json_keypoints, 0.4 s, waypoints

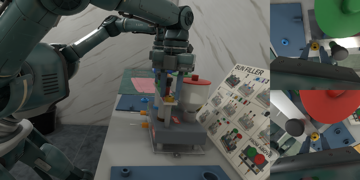R 510 -128 188, -1 -1 -100, 89 -47 0, 33. L 507 105 187, -1 2 -100, -32 -95 -2, 33. Base. Camera 394 -633 330, 2 97 -26, 100 -1 5
{"right": {"points": [511.0, -126.6, 307.7, 486.6, -115.5, 187.8, 533.2, -140.1, 187.7]}, "left": {"points": [508.5, 102.1, 307.2, 499.0, 79.6, 186.8, 515.8, 129.7, 187.7]}, "base": [0.0, 0.0, 0.000]}

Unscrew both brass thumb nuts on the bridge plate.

{"right": {"points": [510.6, -126.3, 307.1, 493.0, -129.6, 187.3, 526.5, -125.7, 187.0]}, "left": {"points": [508.0, 102.7, 306.1, 511.4, 88.7, 185.8, 502.4, 121.3, 186.5]}}
